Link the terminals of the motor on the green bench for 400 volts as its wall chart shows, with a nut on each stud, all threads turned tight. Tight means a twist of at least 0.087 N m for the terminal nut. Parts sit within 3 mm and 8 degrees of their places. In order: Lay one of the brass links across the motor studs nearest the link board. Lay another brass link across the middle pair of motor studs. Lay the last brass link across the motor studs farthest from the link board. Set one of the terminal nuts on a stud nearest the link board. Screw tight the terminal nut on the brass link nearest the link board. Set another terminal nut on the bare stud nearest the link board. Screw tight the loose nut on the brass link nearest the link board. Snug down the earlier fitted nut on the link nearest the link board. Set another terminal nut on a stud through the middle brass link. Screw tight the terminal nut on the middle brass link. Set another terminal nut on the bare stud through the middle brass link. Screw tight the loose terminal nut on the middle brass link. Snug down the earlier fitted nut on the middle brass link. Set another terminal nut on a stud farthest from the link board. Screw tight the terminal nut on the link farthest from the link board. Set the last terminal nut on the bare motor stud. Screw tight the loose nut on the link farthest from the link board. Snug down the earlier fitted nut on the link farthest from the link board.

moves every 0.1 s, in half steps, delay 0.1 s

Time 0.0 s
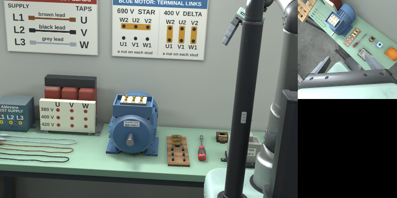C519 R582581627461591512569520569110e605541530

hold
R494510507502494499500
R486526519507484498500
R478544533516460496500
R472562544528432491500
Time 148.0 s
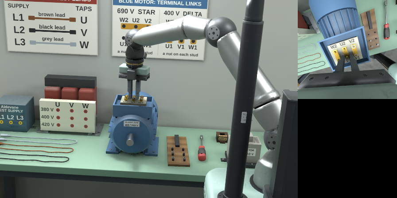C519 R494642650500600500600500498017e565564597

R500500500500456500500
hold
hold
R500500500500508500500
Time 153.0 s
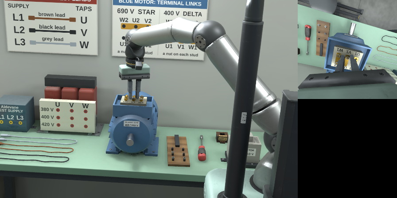C519 R494642650500600500413500450017e555565586

R500500500500384500500
R500500500500382500500
R500500500500384500500e513498514
R500500500500384500500
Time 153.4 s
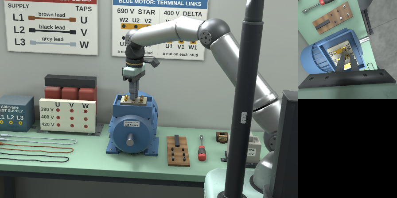C519 R494642650500600500496500400017e559564590

R498500499500384500500
R502500501500384500500
R501502498500384500500
R500502500500384500500
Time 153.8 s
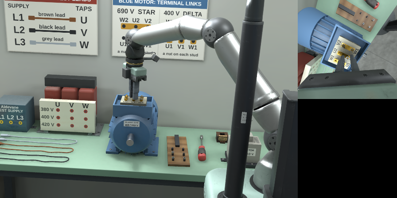C519 R494642650500600500568500427017e563564595

R500502500500386500500
R500502500500400500500e509500511
R500500500500422500483
R500500500500456500500
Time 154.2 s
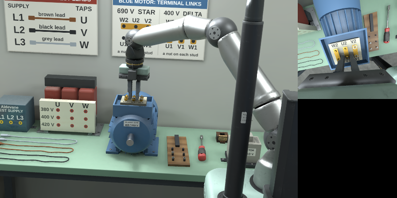C519 R494642650500600500600500498017e565564598

hold
hold
R500500500500508500500
R500500500500550500500
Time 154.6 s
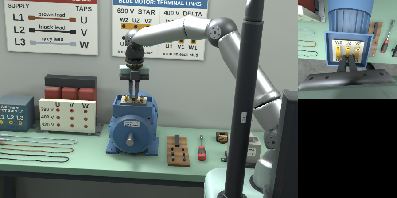C519 R494642650500600500599500510009e565564598

R500500500500594500500
R502500501500612500500
R502500501500616500500
R502500501501618498500
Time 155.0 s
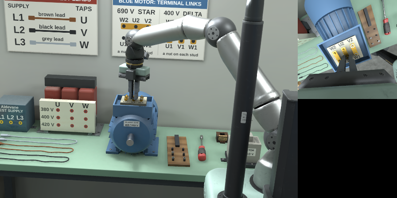C519 R494642650499600500576500435009e563564595

R502500501501618498500
R502500501500616500500e480502477
R502500501500616500500
R502500501501616498500
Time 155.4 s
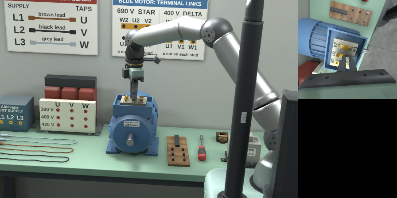C519 R494642650499600500507500400009e559564590

R502500501500616500500
R502500501500616500500
R502500501498616499500
R502498501498616499500e477506479
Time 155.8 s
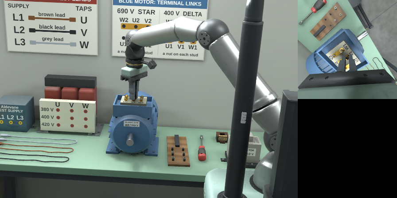C519 R494643650499600500426500433009e556565586

R502498501501616498500
R502498501501616498500
R500498500500618500500
R500498500500618500500
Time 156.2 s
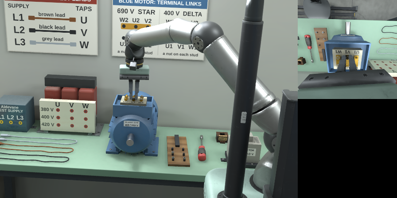C519 R494643650500600500401500516009e551567582

R500498500500616500500
R500498500500616500500
R500498500501616498500e475516478
R500498500501616498500
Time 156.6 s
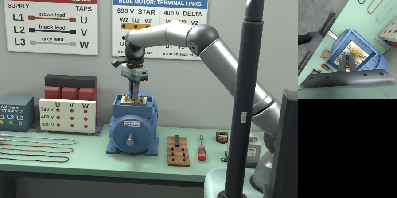C519 R494643650500600500461500592009e546569578

R500498500500612500500
R500498500502598501500
R500498500502578501510
R500498500500546500508
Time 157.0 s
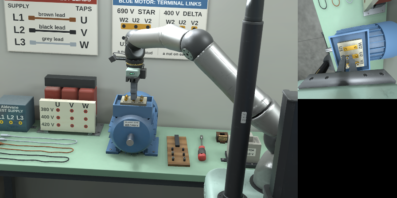C519 R494643650500600500528500596014e543571575

hold
hold
hold
hold
hold
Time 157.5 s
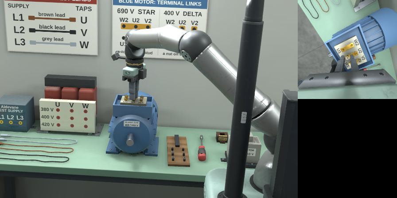C519 R494642650500600500541500591017e543572575

R500498500500450500500
R500498500500400500500e514488510
R502498501500384500500
R500500500500384500500
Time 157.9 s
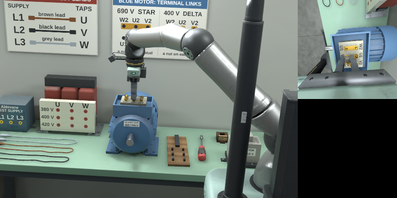C519 R494642650500600500481500598017e545570577

R500500500500384500500
R500500500500384500500
R500500500500384500500
R500498500500384500500e516492515
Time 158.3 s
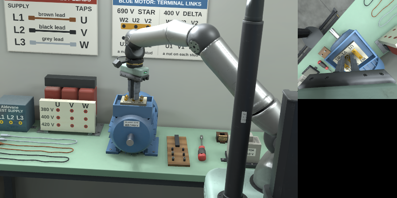C519 R494642650500600500407500537017e550567581

R500500500500384500500
R498500499500384500500
R502500501500384500500
R500500500500384500500
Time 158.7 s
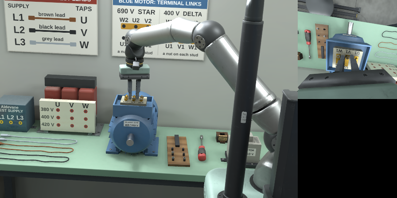C519 R494642650500600500413500450017e555565585

R500500500500384500500
R500500500500384500500e513498514
R500500500500382500500
R498500499500382500500
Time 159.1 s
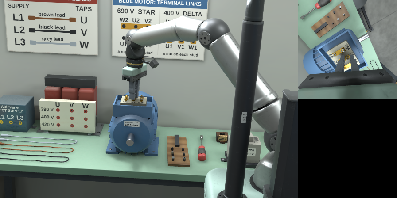C519 R494642650500600500475500403017e558564589

R502498501500384500500
R500500500500384500500
R500502500500384500500
R500502500500384500500
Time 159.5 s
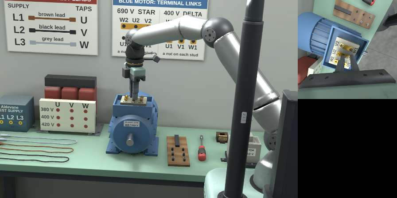C519 R494642650500600500560500420017e562564594

R500502500500384500500e511502514
R500502500500388500500
R500500500500402500500
R502500501500422500483
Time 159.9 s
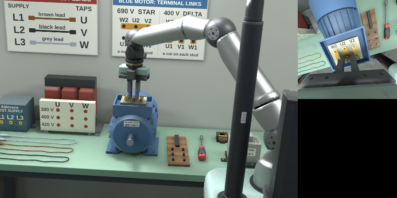C519 R494642650500600500600500491017e565564597

R500500500500454500500
hold
hold
R500500500500508500500
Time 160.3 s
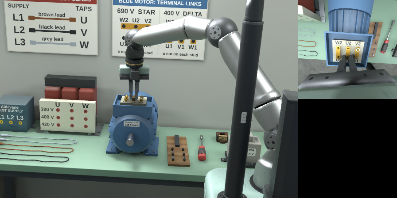C519 R494642650500600500599500511009e566565598

R500500500500548500500
R500500500500592500500
R502500501500608500500
R502500501501610498500
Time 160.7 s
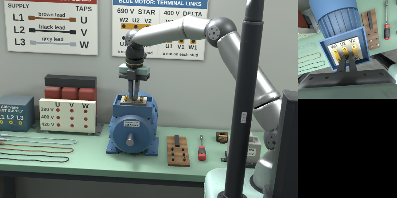C519 R494642650499600500589500455009e564564596

R502500501501612498500
R500500500500612500500e480500477
R500500500500612500500
R502500501501610498500
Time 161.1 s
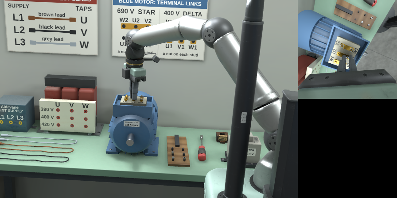C519 R494642650499600500524500403009e560564591

R502500501500610500500
R502500501500612500500
R502500501500612500500
R500500500500612500500e479506479
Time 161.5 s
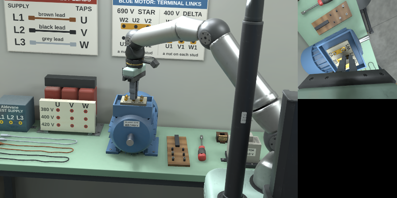C519 R494642650499600500442500419009e557564588

R502500501498612499500
R502500501498612499500
R502500501500610500500
R502500501501608498500
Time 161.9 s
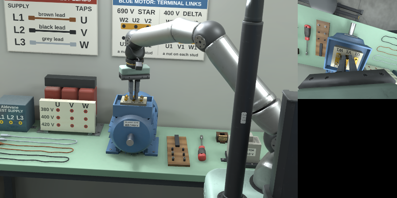C519 R494642650499600500400499491009e553566584

R500498500501594498500
R500498500500578500500
R502498501500566500500e486504485
R502498501500556500500
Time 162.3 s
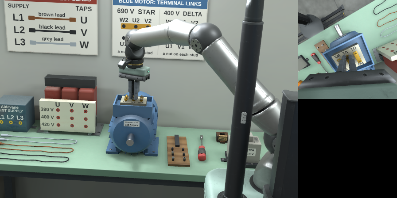C519 R494643650500600500414500552009e550567581

R502498501500550500500
R500498500500546500500
R500498500501544498500
R500498500501538498500
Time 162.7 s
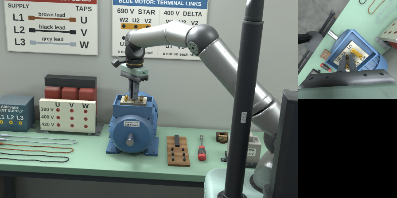C519 R494643650500600500438500578009e548568579

R500498500500534500500
R500498500499528502500
R500498500500516500500
hold
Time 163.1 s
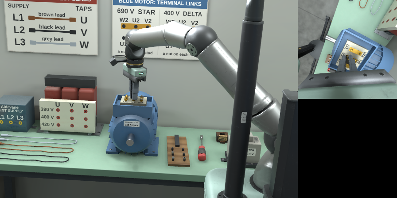C519 R494642650500600500454500589010e547569578

hold
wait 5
R500498500500502500510
R500498500500502500507
hold
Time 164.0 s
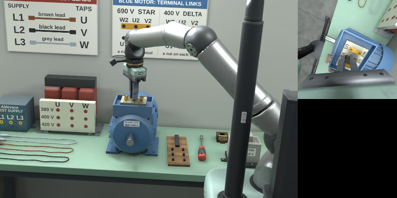C519 R494642650500600500455500589017e547569578

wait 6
R500502500
hold
hold
hold
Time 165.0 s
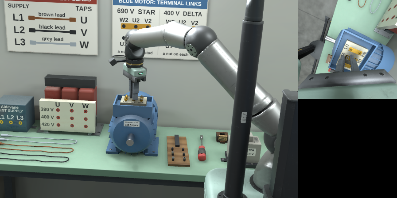C519 R494642650500600500455500589017e547569578

R504478499500494500500
R513458498502484499500
R536458490504468495500
R561470483505450491503
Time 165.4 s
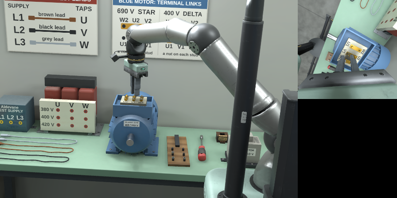C519 R498636649502600502443500582017e551564577

R588494478509428490500
R605520475514408489500e582432449
R604544474517396491500e588438455
R590562477519392493500e590448470
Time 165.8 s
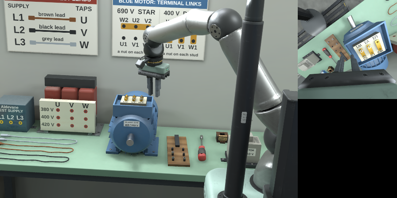C519 R519640644504599515404499530020e568551567

R575580480520392497500e579462488
R561588485518398501500
R541580489515416505500
R523570494511434505500
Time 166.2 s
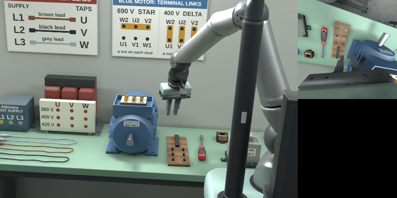C519 R533659641485595526413499450020e582545568

R516566496509444505500
R513564498509448505500
R509562498507454506500e515514563
R506562500505460506500e516520572
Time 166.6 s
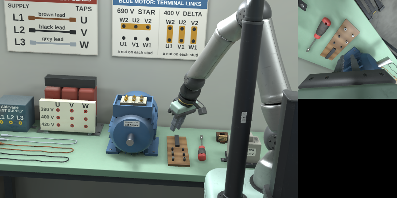C519 R536674640472593523437500422020e585547580

R504562499503464505500e530526584
R504556499503476503500e529528579
R502550501501490502500e519528564
R498536499e510522545
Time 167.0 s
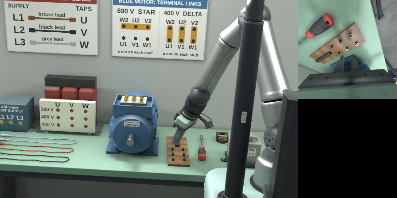C519 R536685640467592520449500414020e589553596

R500522500
R500512500
R500510500
hold
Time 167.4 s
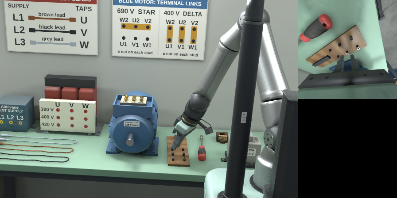C519 R536689640466592520449500414020e590555601

R500502500
hold
hold
hold
R495514503
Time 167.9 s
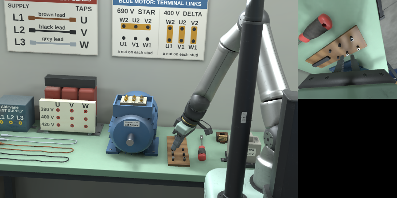C519 R536689640466592520449500414020e590556601

R490526505
R490524505
R493516504
R497510503
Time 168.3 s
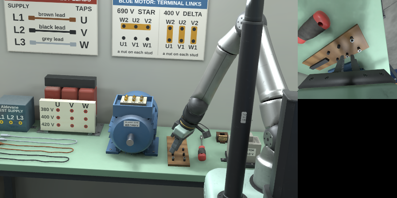C519 R534693641466592520449500414020e589559607

R498508501
hold
hold
R499500502500500500480
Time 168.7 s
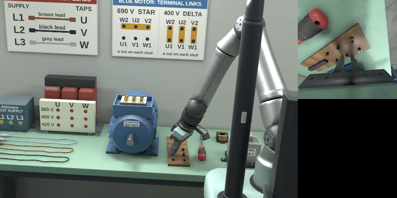C519 R534695641466592520449500414020e589560608

hold
hold
hold
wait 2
R501478498
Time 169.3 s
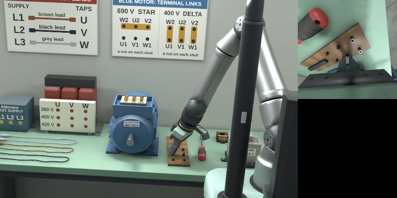C519 R534695641466592520449500414009e589560608

R500452500
R500424500
R498402501500498500500
R491384503500494500500
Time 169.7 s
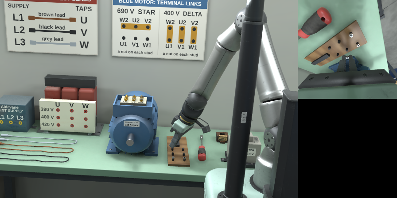C519 R534679641466592520450500414009e587550590

R483378508501494498500
R471382512501494498500
R457386519500492500500
R440396526500492500500
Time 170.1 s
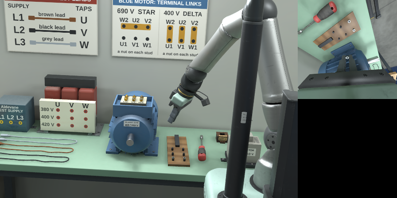C519 R527652644465592518455500411009e590544574

R426410532500492500500
R410430538500492500500
R400448543499494502500
R403472540499494502500
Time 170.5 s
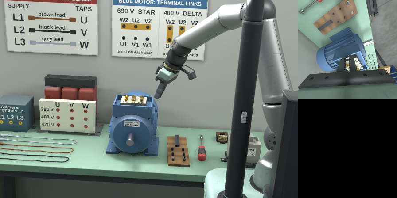C519 R508635652465592515460500408009e582547578

R415492535
R441510524502498501500
R464520515
R486520506
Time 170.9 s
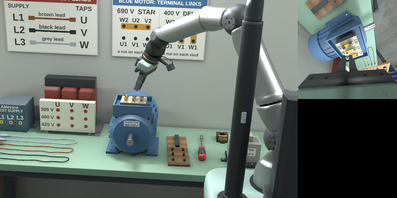C519 R494636658465592515462500408009e573554585

R495516503
R500510500
R500508500
hold
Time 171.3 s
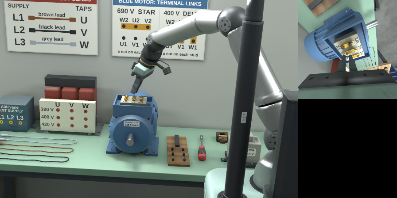C519 R493639658464592515462500408009e572554586

R500502500
hold
hold
R500504500
R500508500
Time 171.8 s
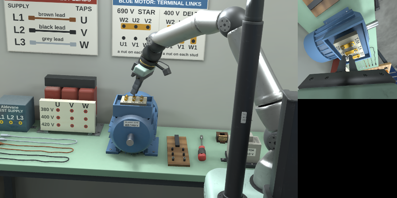C519 R493640658464592515462500408009e572554586

R500508500
R500506500
R500506500
hold
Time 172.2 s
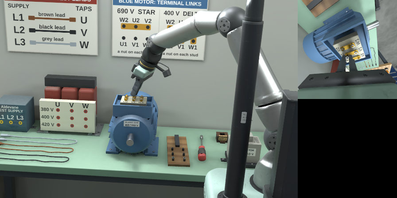C519 R493641658464592515462500408009e571555587

R500502500
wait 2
R500502500500514500500
R502502501500530500500
R501502502500546500500
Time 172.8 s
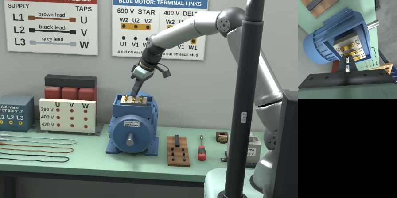C519 R493641658466592519452500413009e570554584

R501502502500556500500
R501502502500560500500e462506458
R502500501499562502500
R502500501500558500500
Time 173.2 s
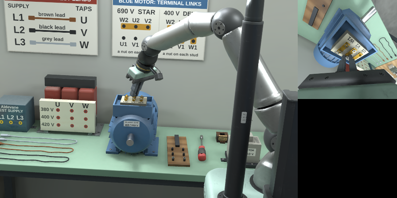C519 R494641658476592531422501438009e563555576

R502500501498548499500
R502500501498536501500
R502500501500524500510
R500500500500512500508
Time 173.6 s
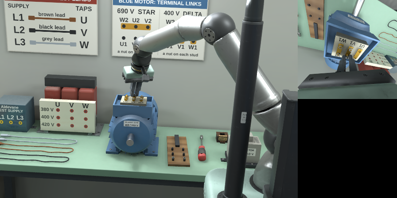C519 R494641659487592537406500467009e557558572

hold
hold
R500500500500496500500
R500498500495486494500
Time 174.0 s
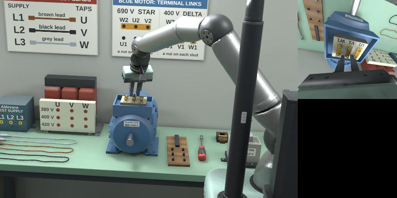C519 R494641659488592537405500470017e557558572

R501498498491474487500
R500500500488452478500
R501500498485432473500
R502502501483414472500
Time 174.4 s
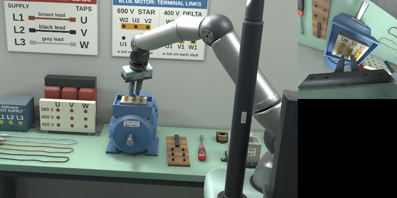C519 R494641658491596527418509444017e558560579

R501502498481402473500e500522550
R501502498482398478500
R499502498484396483500
R502500499487394486500
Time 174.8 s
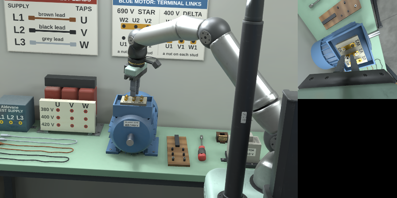C519 R494641658497600507490507401017e558565590

R501500498488396490500
R500500500492396493500
R499500502497394497500
R500500500498394499500
